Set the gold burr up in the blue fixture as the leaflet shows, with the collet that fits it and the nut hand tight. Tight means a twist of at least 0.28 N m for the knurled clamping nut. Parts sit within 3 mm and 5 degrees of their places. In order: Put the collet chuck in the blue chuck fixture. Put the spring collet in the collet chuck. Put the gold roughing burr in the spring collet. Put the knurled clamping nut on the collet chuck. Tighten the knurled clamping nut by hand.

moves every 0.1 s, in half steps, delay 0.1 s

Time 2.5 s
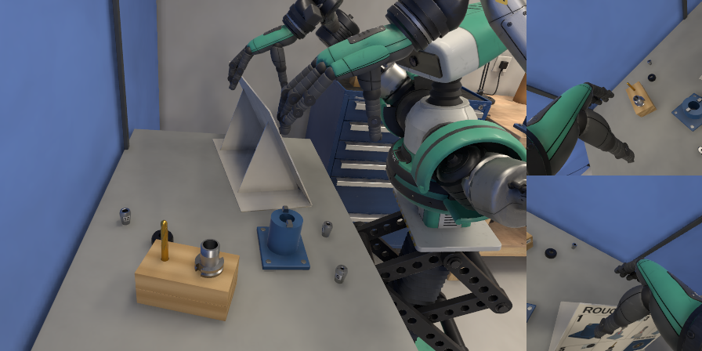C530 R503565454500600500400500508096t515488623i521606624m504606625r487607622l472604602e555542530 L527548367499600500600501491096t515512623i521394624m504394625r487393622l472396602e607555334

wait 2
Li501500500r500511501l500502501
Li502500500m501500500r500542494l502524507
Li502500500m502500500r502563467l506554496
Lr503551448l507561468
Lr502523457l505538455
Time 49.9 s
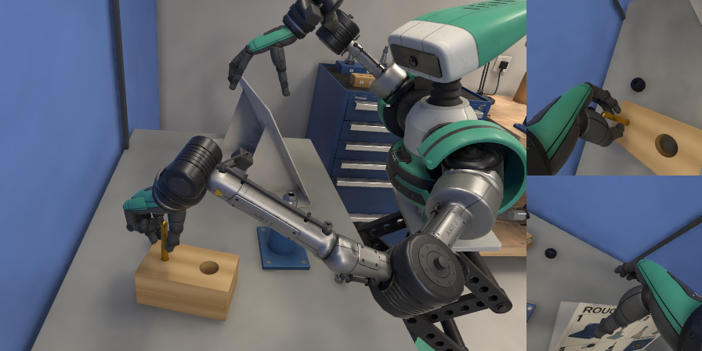C530 R503565454500600500400500508096t515488623i521606624m504606625r487607622l472604602e555542530 L468610375500600500570500429021t515470624i523434625m506434625r490460565l479461559e560591346

L500500500t500496500i500504500m500505500
L500500502t500495500i500506500
L500500502502500500500t500495500i500506500m500505500
Lt500496500i500505500m500505500
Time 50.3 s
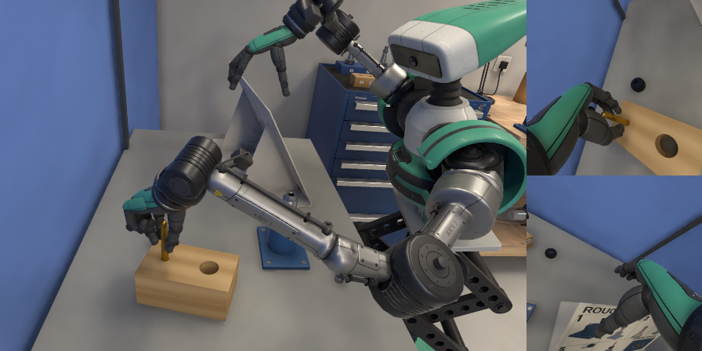C530 R503565454500600500400500508096t515488623i521606624m504606625r487607622l472604602e555542530 L468610376500600500570500429016t515468624i524438626m506438625r490459566l478461560e560591346

Lt500496500i500506500m500505500
Lt500496500i500506500m500505500
Lt500496500i500506500m500505500
Lt500501500i500501499m500505500
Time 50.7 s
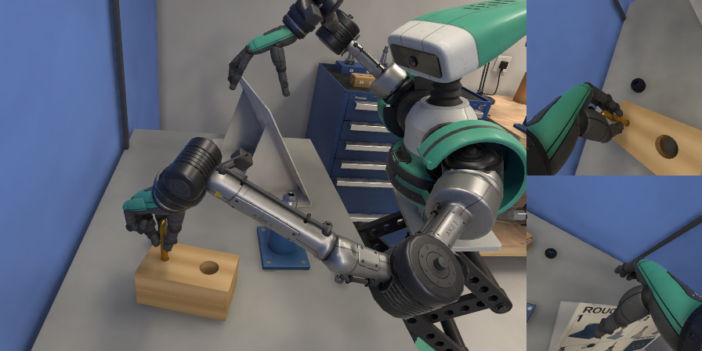C530 R503565454500600500400500508096t515488623i521606624m504606625r487607622l472604602e555542530 L468610376500600501570500429006t515465625i524444626m506444625r490459566l478461560e560591346

Lt500498499i499503499m500501499
Lt501492497i499504498m500501498r500500499l500500499
Lt501489497i499505499r500500497l501500497
Lm500502499
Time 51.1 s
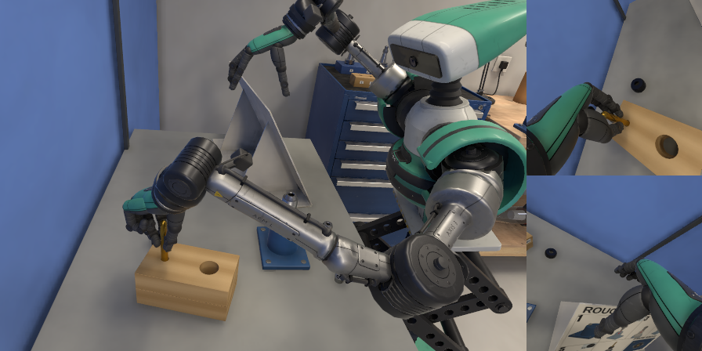C530 R503565454500600500400500508096t515488623i521606624m504606625r487607622l472604602e555542530 L468610376500600501570500429004t515464624i524445626m506446625r490459566l478461559e560591346

Lt501492498m500503499r500500497l501499497
Li499506498r500500497l501500498
Ll500500498
Lr500500497l500500498
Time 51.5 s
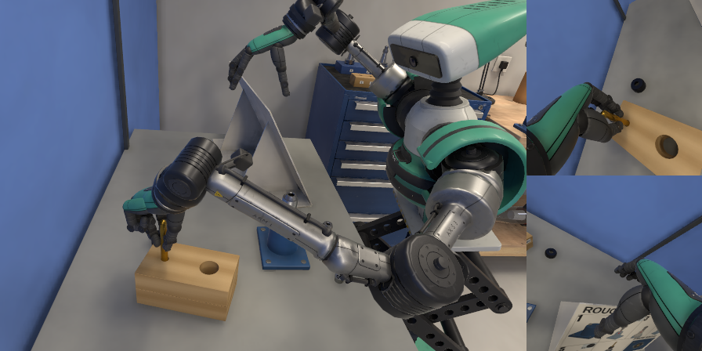C530 R503565454500600500400500508096t515488623i521606624m504606625r487607622l472604602e555542530 L468610376500600501570500429003t515464624i524445626m506446625r490459562l479460556e560591346

hold
Lr500499497l500499498
L500492500
L500484500
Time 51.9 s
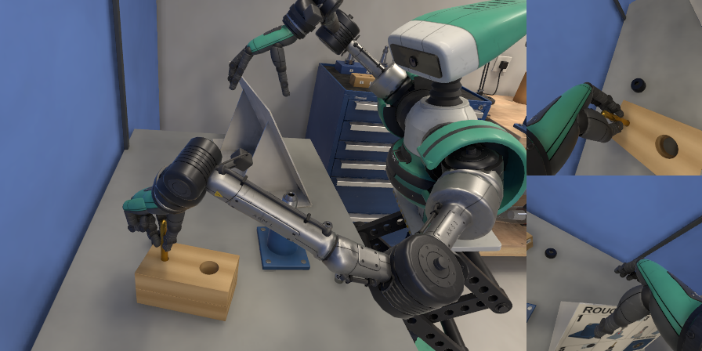C530 R503565454500600500400500508096t515488623i521606624m504606625r487607622l472604602e555542530 L468610376500600501570500429003t515464624i525445626m506446625r490459559l479460553e560591346

L500474500t502492498r500499498l500499499
L502464500
L501456502
L501458502t502490497i498507498r499499499l500500499
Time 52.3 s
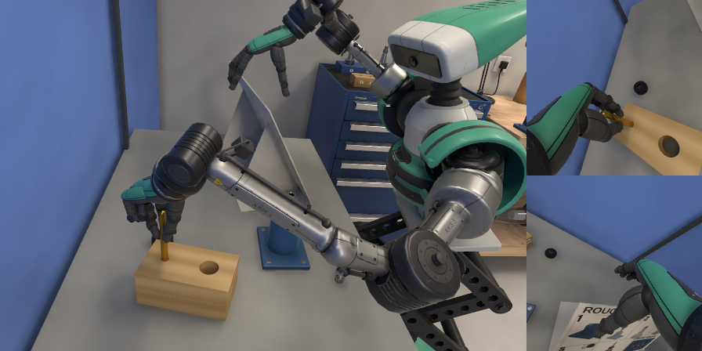C530 R503565454500600500400500508096t515488623i521606624m504606625r487607622l472604602e555542530 L468604375500600501571501429003t515464624i525445626m506446625r490458557l478459552e559590347

L500466500t502489496i498507497m500504498e493480502
L500476498i497508497e496484501
L500486498t502489496
hold
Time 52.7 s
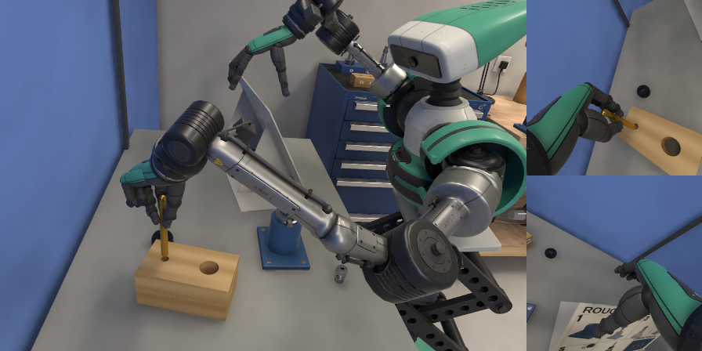C530 R503566454500600500400500508096t515488623i521606624m504606625r487607622l472604602e555542530 L468598375500600501570500429003t515463624i524445626m507446625r489457556l478459551e557586348

hold
hold
L511482507500502500500
L527466517500506500500
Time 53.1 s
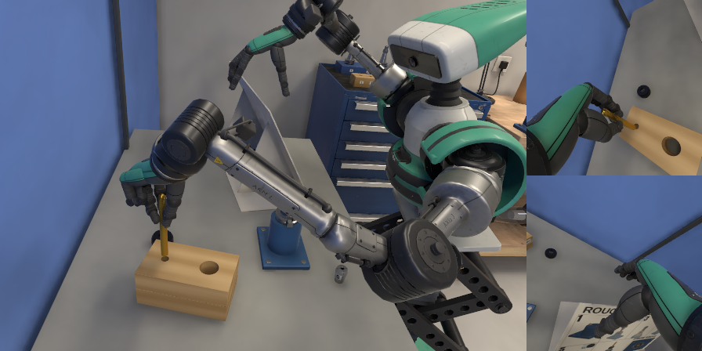C530 R503565454500600500400500508096t515488623i521606624m504606625r487607622l472604602e555542530 L468597376500600501570500429003t515463624i524445626m507446625r489457556l478459551e557586348

L553460534500510502500
L575466548500514500500
L590472553500516498500
L593474556500516498500
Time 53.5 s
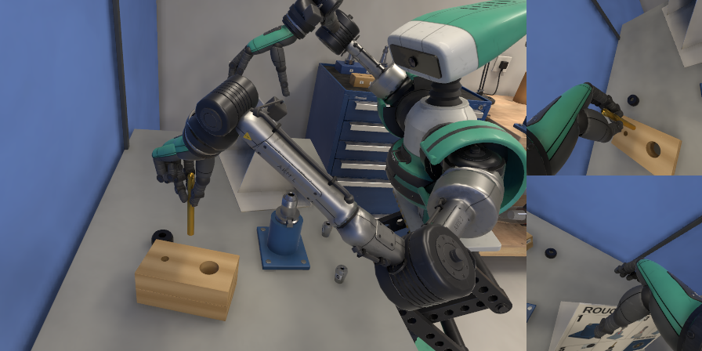C530 R503565454500600500400500508096t515488623i521606624m504606625r487607622l472604602e555542530 L481590384499600500564501423003t515463624i524445626m507446625r489457556l478459551e561586344

L591476558500516498500
L591476558500516498500
L591472556500516498500e529486483
L591470556500516498500
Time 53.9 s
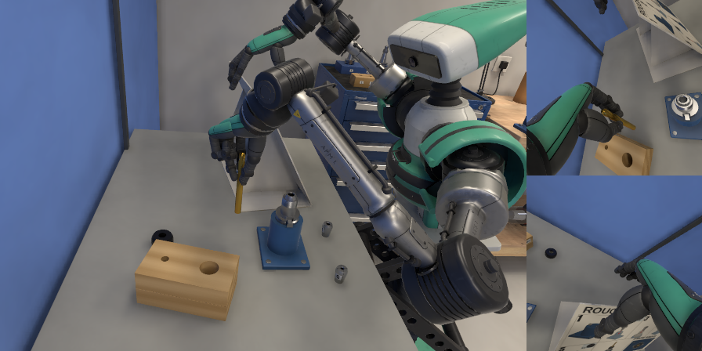C530 R503566454500600500400500508096t515488623i521606624m504606625r487607622l472604602e555542530 L501585396499600499555500416003t515463624i524445626m507446625r489457556l478459551e569585339

L591468556500516498500
L585470554500516498500
L567476544500512498500
L546482530502510499500
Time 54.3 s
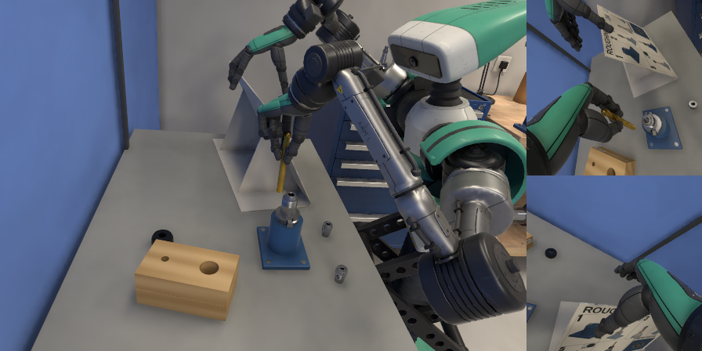C530 R503565454500600500400500508096t515488623i521606624m504606625r487607622l472604602e555542530 L519579407499600499545499411003t515463624i524445626m507446625r489457556l478459551e572582337

L523490514
L507496504m499503499
hold
hold
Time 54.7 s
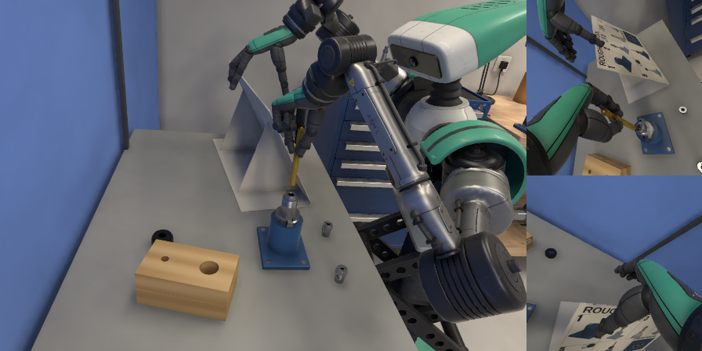C530 R503565454500600500400500508096t515488623i521606624m504606625r487607622l472604602e555542530 L523577410500600500542500409003t515463624i524444626m506446625r489457556l478459551e572582337

hold
L502502500502500500500
L502508499506500501500
L503510497508500500500
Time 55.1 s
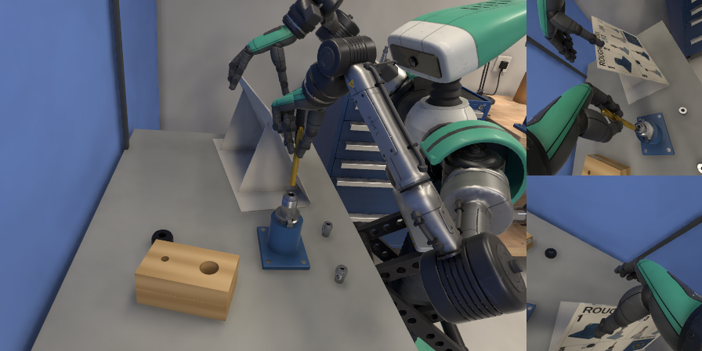C530 R503565454500600500400500508096t515488623i521606624m504606625r487607622l472604602e555542530 L524578410500600501542501409003t515463624i524444626m506446625r489457556l478459551e573582337

L503508497508500500500
L503508497508500500500
L503510497508500502500
L502510499
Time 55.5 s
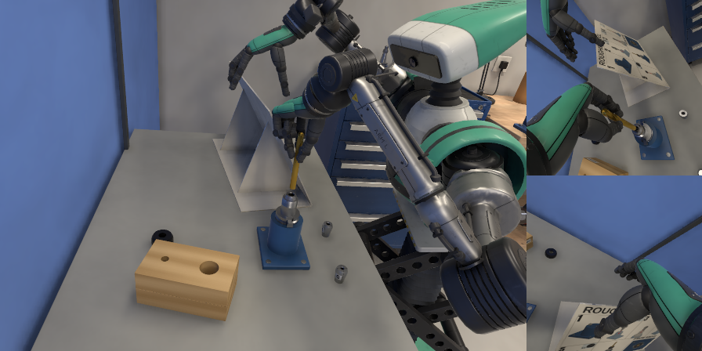C530 R503565454500600500400500508096t515488623i521606624m504606625r487607622l472604602e555542530 L524580410499600507542507409003t515463624i524444626m506446625r489457556l478459551e578582335

L502510499
L500510500
L500510500t501490497i498509496m500502499
L500508500
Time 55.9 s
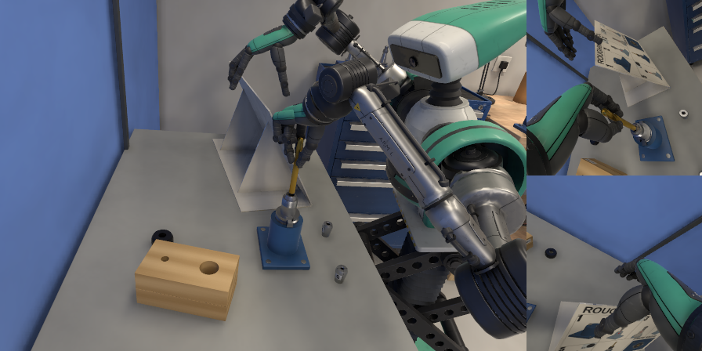C530 R503565454500600500400500508096t515488623i521606624m504606625r487607622l472604602e555542530 L524583410499600508542508410003t515463624i524444626m506446625r489457556l478459551e582581333

L502508500
L502510500
L500498500
hold
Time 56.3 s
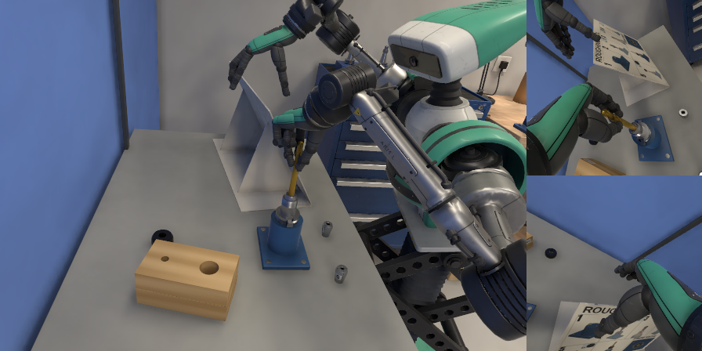C530 R503565454500600500400500508096t515488623i521606624m504606625r487607622l472604602e555542530 L524584410499600508542508410003t514463624i524445625m506446625r489457556l478459551e584580333

hold
hold
hold
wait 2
L500496500498500500500
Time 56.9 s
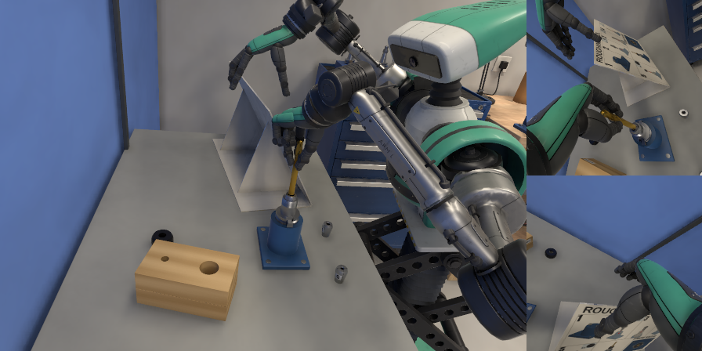C530 R503565454500600500400500508096t515488623i521606624m504606625r487607622l472604602e555542530 L524584410499600508542508410003t514463624i524445625m506446625r489457556l478459551e583581333

L502492500496500499500
L500492502496500499500
L498496501
L498502501
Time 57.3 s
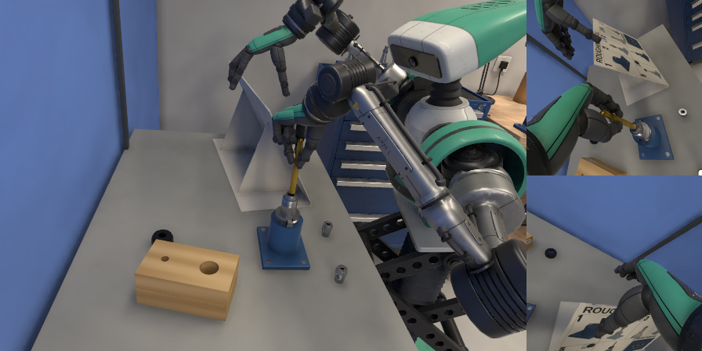C530 R503565454500600500400500508096t515488623i521606624m504606625r487607622l472604602e555542530 L524583410499600506542506409003t514463624i524445625m506446625r489457556l478459551e581581334

L500508500
L500510500
L500510500
L502510500
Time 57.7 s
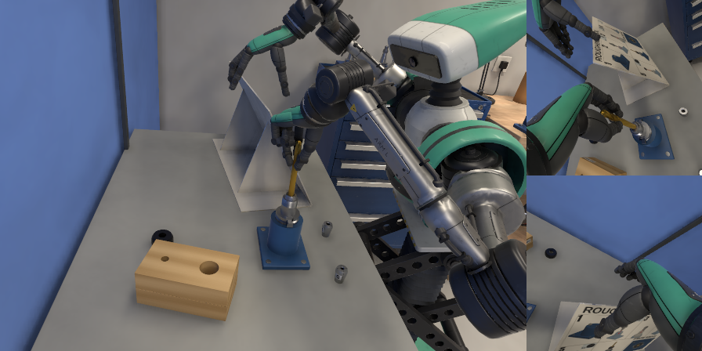C530 R503565454500600500400500508096t515488623i521606624m504606625r487607622l472604602e555542530 L524584410499600506542506409003t514463624i524445625m506446625r489457556l478459551e581582334

L502510500
L500510500
L500510500
L502510500
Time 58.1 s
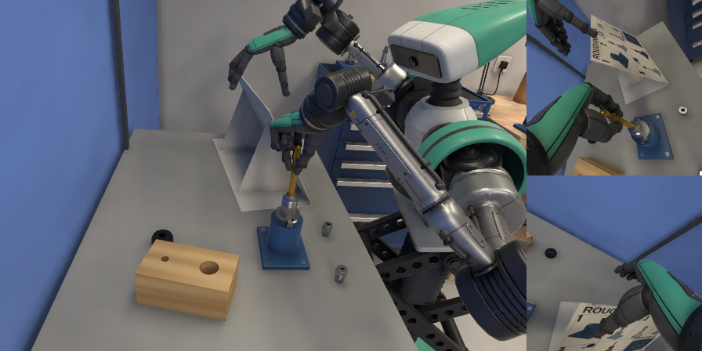C530 R503565454500600500400500508096t515488623i521606624m504606625r487607622l472604602e555542530 L524587410499600506542506409003t514463624i524445625m506446625r489457556l478459551e583581333

L502510500
L500508500
L500508500
L500510500
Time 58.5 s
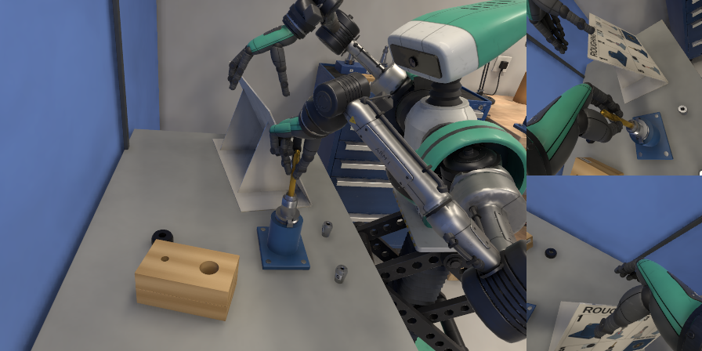C530 R503565454500600500400500508096t515488623i521606624m504606625r487607622l472604602e555542530 L524589410499600506542506409003t514463624i524445625m506446625r489457556l478459551e585581332

L502510500
L502510500
L500510500
L500510500
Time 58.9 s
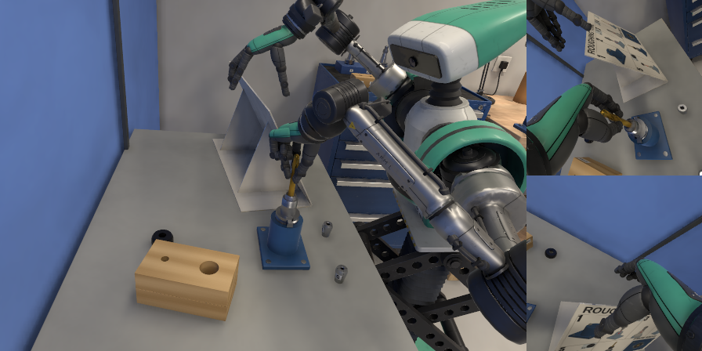C530 R503565454500600500400500508096t515488623i521606624m504606625r487607622l472604602e555542530 L524591410499600506542506409003t514463624i524445625m506446625r489457556l478459551e586580332

L500508500
L500498500
Lt503489497
hold
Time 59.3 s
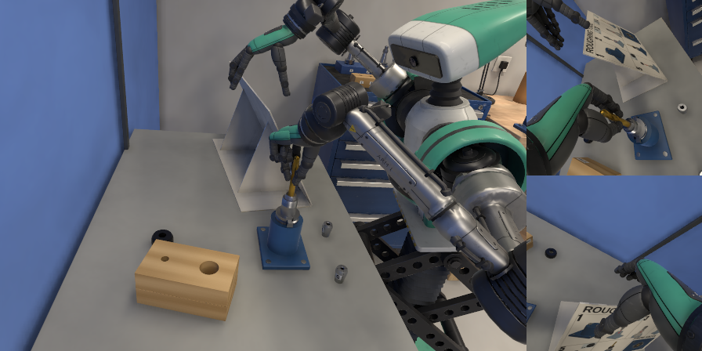C530 R504565454500600500400500508096t515488623i521606624m504606625r487607622l472604602e555542530 L524592410499600506542506409003t514463624i524445625m506446625r489457556l478459551e587580332

hold
hold
hold
Lt502493498i499505499m500501500
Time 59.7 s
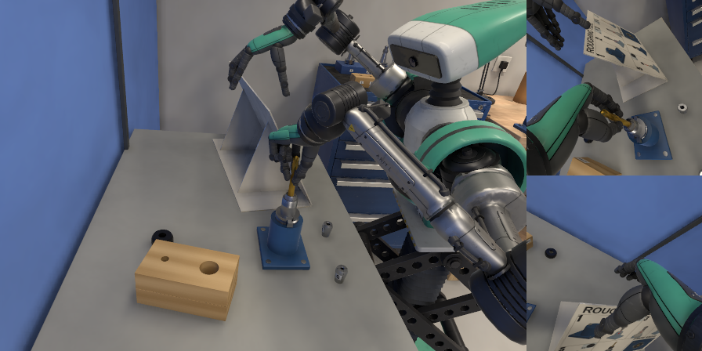C530 R503565454500600500400500508096t515488623i521606624m504606625r487607622l472604602e555542530 L524592410499600506542506409003t515463624i524445625m506446625r489457556l478459551e587580332

L500498500t500499500i500501500m500501500
Lt500501500i500499500m500499500
Lt500502500m500498500
Lt500502500i499498500m500497500
L500494500t500502500i500498500m500497500
L500476500t500507500i500492500m500492500r500501502l500501501
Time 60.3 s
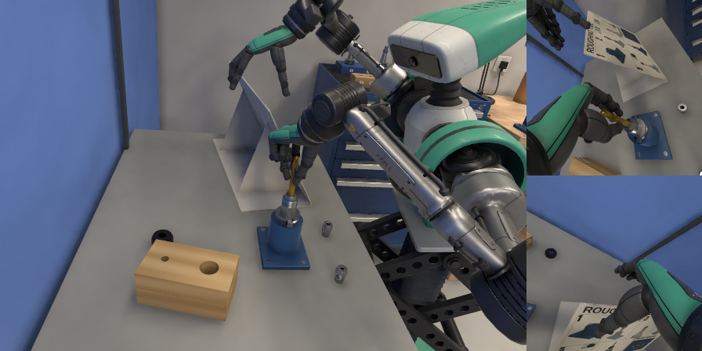C530 R503565454500600500400500508096t515488623i521606624m504606625r487607622l472604602e555542530 L524592410499600506542506409007t514466625i524443626m506444625r489457556l478459551e587580332

L500456500t501512500i500488499m500487500r501503504l500501503
L500432500t501516500i500485499m500483500r500502506
L496420501t500517500i500483500m500482500r500501504l501501506
L479446501499498496500t500517500i500482500m500482500l501501504
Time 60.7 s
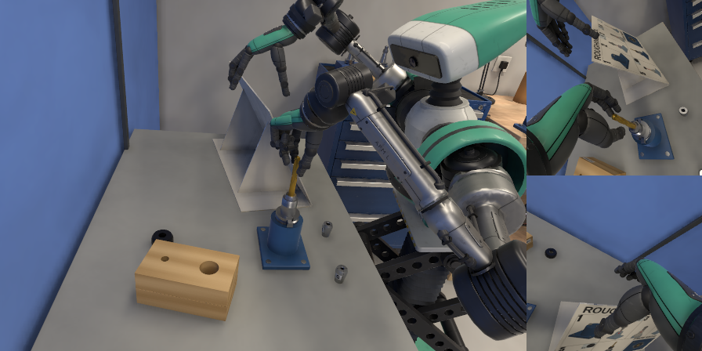C530 R503565454500600500400500508096t515488623i521606624m504606625r487607622l472604602e555542530 L524583409499600506542506409031t515477625i524431625m506431625r490460560l478460554e580582334

L459486498500496492500t500514500i500485500m500486500r500500502l500500503
L437526495503496488500r500500502l500500502
L421552493505494489500r500500502
L415566493505494489500r500500502l501500501
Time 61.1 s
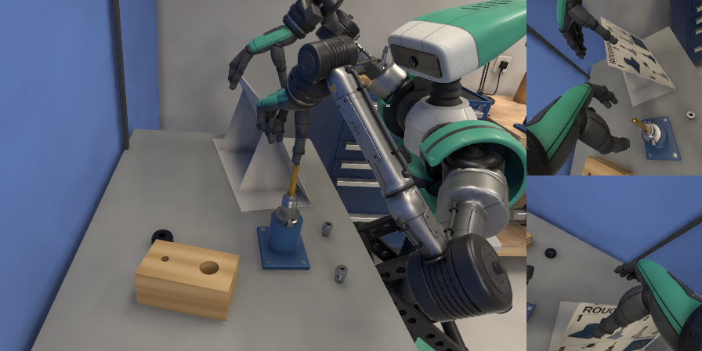C530 R503565454500600500400500508096t515488623i521606624m504606625r487607622l472604602e555542530 L515578409504600507544505410068t515495625i524412625m506412625r490460563l478460558e569584339

L417570496503494488500r500500502l501500501
L417572496503494486500e467520527
L415570493505494489500
L415568493505492489500
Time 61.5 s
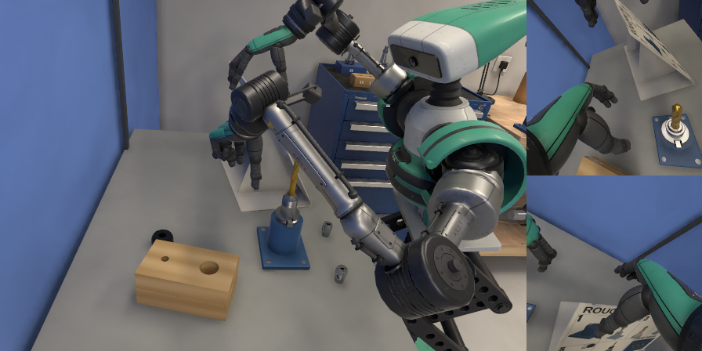C530 R503565454500600500400500508096t515488623i521606624m504606625r487607622l472604602e555542530 L497593408515598511548503413070t515496625i524411625m506411625r490460566l479461560e561590345

L415568493505492489500
L413568495505494489500
L411566494504494491500
L413564493504492491500
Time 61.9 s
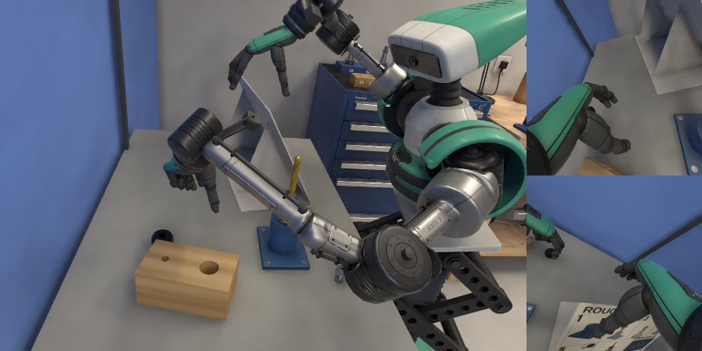C530 R503565454500600500400500508096t515488623i521606624m504606625r487607622l472604602e555542530 L479607406524596516553502415070t515496625i524411625m506411625r490460566l479461560e551594355

L418560492504492491500
L434546494502496492500
L455532497501498496500
L478516499500498500500
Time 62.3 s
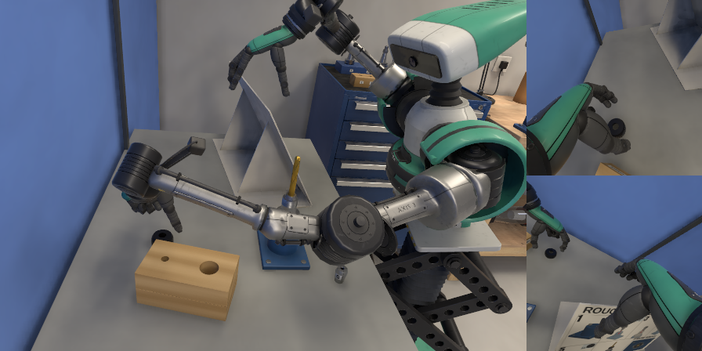C530 R503566454500600500400500508096t515488623i521606624m504606625r487607622l472604602e555542530 L462620405531593521556500417070t515496625i524411625m506411625r490460566l479461560e540591371

L492504498
hold
hold
L500512500t500499500i500503500m500503500
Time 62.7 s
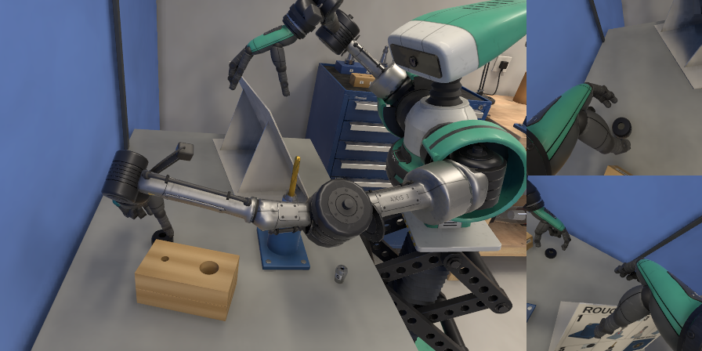C530 R503565454500600500400500508096t515488623i521606624m504606625r487607622l472604602e555542530 L459622405531593521557500418070t515496625i524411625m506411625r490460566l479461560e537589376

L500528502t500496500i500505500m500505500
L501544502i500505500
L501552502500500502500t500496500i500505500m500504500
L501546502t500497500
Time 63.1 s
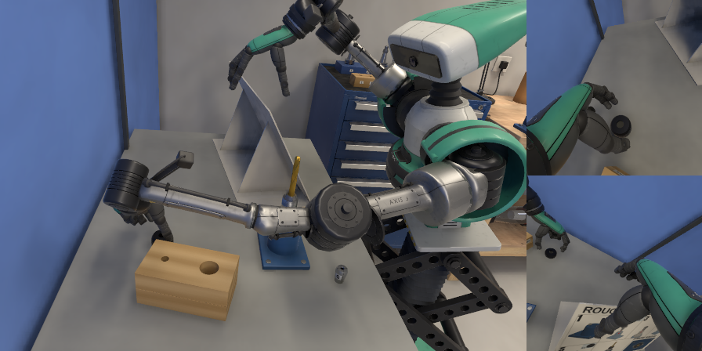C530 R503565454500600500400500508096t515488623i521606624m504606625r487607622l472604602e555542530 L459627405531593521557500418063t515493625i524415625m506415625r490460566l479461560e538592376

L502532500t500497500
L500516500t500501500
Lt500497500i500503500m500503500r500500499l500500499
Lt500492500i500505500m500505500r500500497l500500497
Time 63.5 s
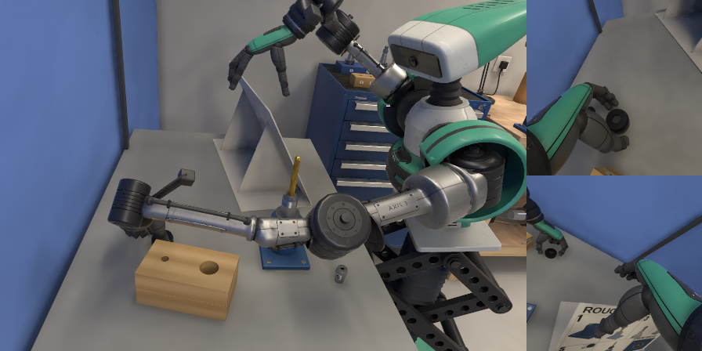C530 R503565454500600500400500508096t515488623i521606624m504606625r487607622l472604602e555542530 L459634406530593521557501418058t515491625i524418625m506418625r490460566l479461560e539596376

Lt500488499i499505499m500506499l501500497
Lt500499499i500502500m500502500r500500501l500500501
L502504499499500498500t500501500i500504501m500504501r500500503
L505506497499500496500i501504501
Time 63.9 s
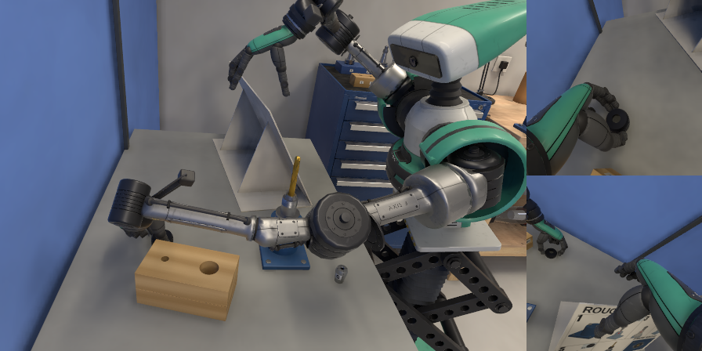C530 R503566454500600500400500508096t515488623i521606624m504606625r487607622l472604602e555542530 L459635406530593521557501418045t515483624i523423625m506422624r490460564l479461557e539596376

Li500505500m500504501
Li500507499m500505500
Li500501500
Lm500505500
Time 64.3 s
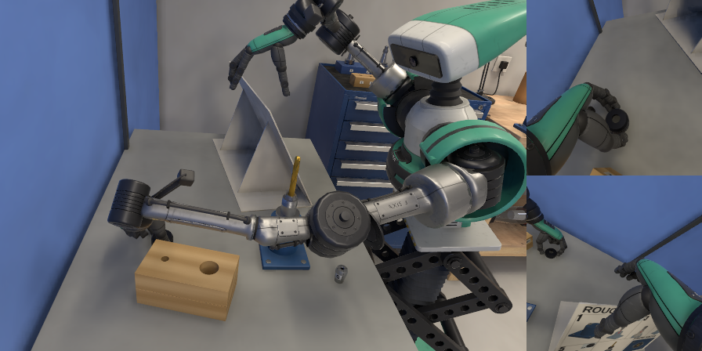C530 R503565454500600500400500508096t515488623i521606624m504606625r487607622l472604602e555542530 L459634406531593522557500418044t515485625i524428626m507423625r490460566l478461560e538595376

hold
Lm499504501
Lm499504501
Lm499504501
Lm499505500
Lm499506500
hold
Lt500498500i500502500m500501500
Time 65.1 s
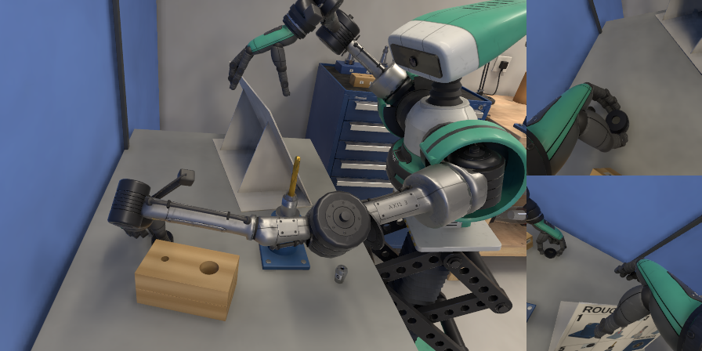C530 R503565454500600500400500508096t515488623i521606624m504606625r487607622l472604602e555542530 L459634406531593522557501418042t515485625i524428626m507429626r490460566l478461560e538595376

Lt500490499i499506499m500504499r500500499l501500499
Lt501482497i499509498m499508497r500500497l501500497
Lt501477495i499511497m499512496
L502506499r500500497
L500498498i499511497m499512497r500500497l501500498
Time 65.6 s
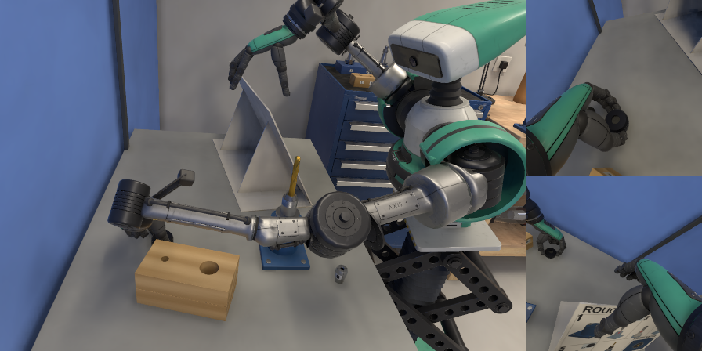C530 R503565454500600500400500508096t515488623i521606624m504606625r487607622l472604602e555542530 L460634406531593522557500418037t515482624i524430625m507429625r490460564l479461557e538596376

L500486498l501500498
L500470498t502482497i499509498m499510498r500500497l500500498
L500456500t502485498i499507499m500509498r500500497l500500498
L502458500t502485497l500500498
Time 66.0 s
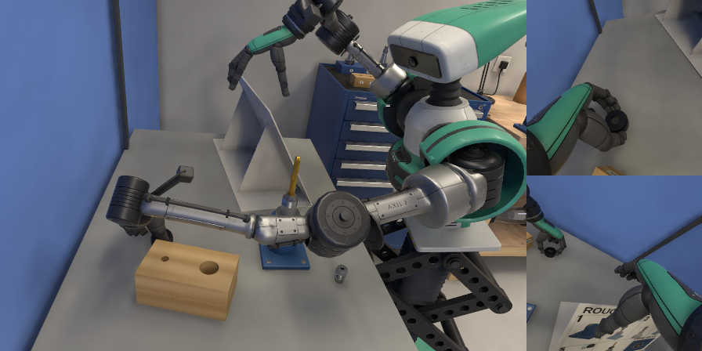C530 R503566454500600500400500508096t515488623i521606624m504606625r487607622l472604602e555542530 L459632405531593521557499418037t514482624i524431625m506429625r490460561l479460555e538594376

L501468502t502482497i499509498m500509497r500499497l500499498
L500484500t502479496m500510497l500499498
Lt502477495i498511497m500511496
Lr500499499l500499499
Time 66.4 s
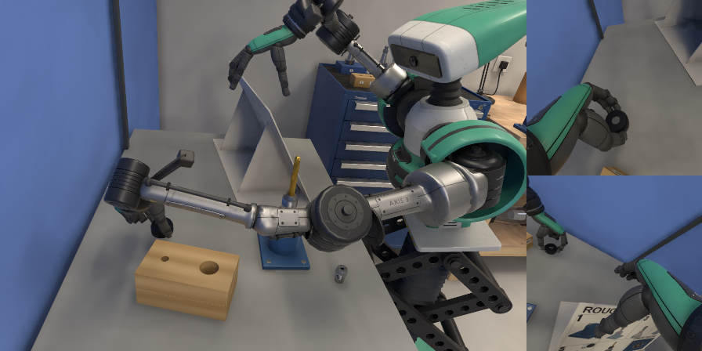C530 R503565454500600500400500508096t515488623i521606624m504606625r487607622l472604602e555542530 L460625406531593521557499418037t515482624i524431625m506430626r490460557l479460552e538592376

Lr500498499
Ll500499499
hold
B496499500
B485495500
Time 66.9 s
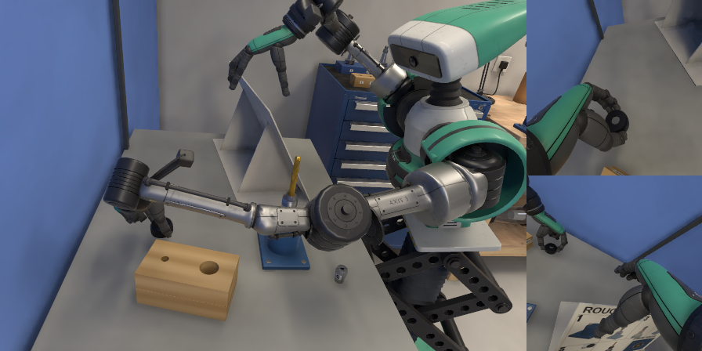C530 R503565454500600500400500508096t515488623i521606624m504606625r487607622l472604602e555542530 L459625405532592521557499418037t515482624i523431625m507430625r490458556l478458551e538592376

B470491500
B458488500
B452486499
B453486499
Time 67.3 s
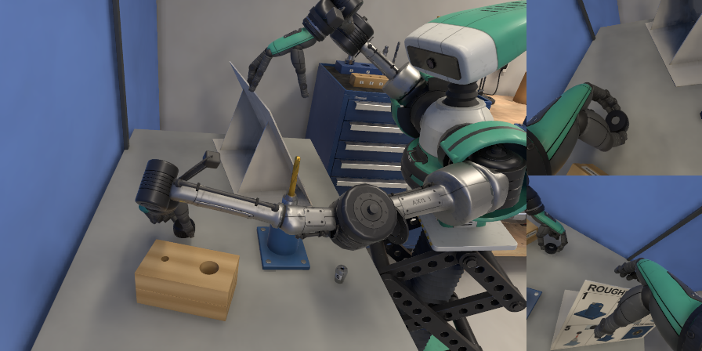C530 R518565457500600500400500508096t515488623i521606624m504606625r487607622l472604602e567542532 L474625408532592521557499418037t515482624i523431625m507430625r490458556l478458551e549592378

B460488500
B474492500
B489497500
hold
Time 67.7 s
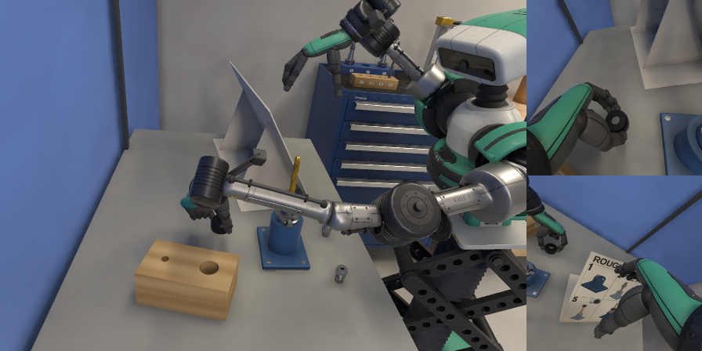C530 R534565460500600500400499509096t515488623i521606624m504606625r487607622l472604602e584542536 L490624412531593521557500418037t515482624i523431625m507430625r490458556l478458551e567592382

hold
hold
hold
hold
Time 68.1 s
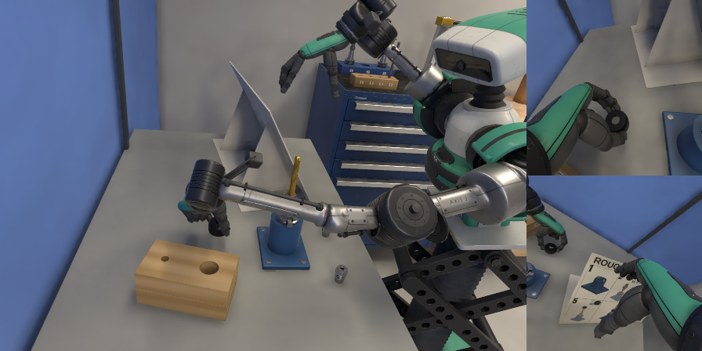C530 R532566460500600500400500509096t515488623i521606624m504606625r487607622l472604602e584542536 L489626411532592521557499418037t515482624i523431625m507430625r490458556l478458551e567592382

hold
hold
hold
hold
